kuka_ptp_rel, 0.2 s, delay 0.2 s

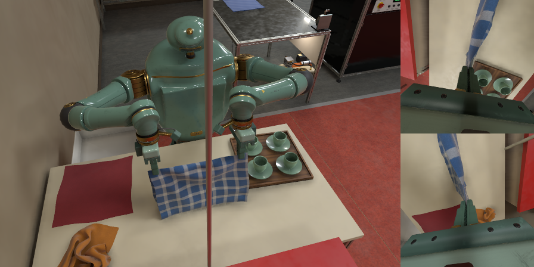R joints 115 45 -80 104 139 -126 14, 524 -216 1054, 17 0 -98, 98 -1 17, 3. L joints 119 23 -86 93 138 -118 22, 529 76 1053, 16 0 -99, -99 -2 -16, 2. Torso joints 238. Base. Camera 1129 -194 1774, -71 15 -69, 24 97 -2

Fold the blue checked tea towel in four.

R: PTP_REL {A1 0.89, A2 -0.29, A3 -0.04, A4 -0.40, A5 0.57, A6 -0.40, A7 0.21}
R: GRIP(5.6)
L: PTP_REL {A1 0.86, A2 0.00, A3 -0.06, A4 0.06, A5 0.20, A6 -0.37, A7 0.23}
L: GRIP(0.0)
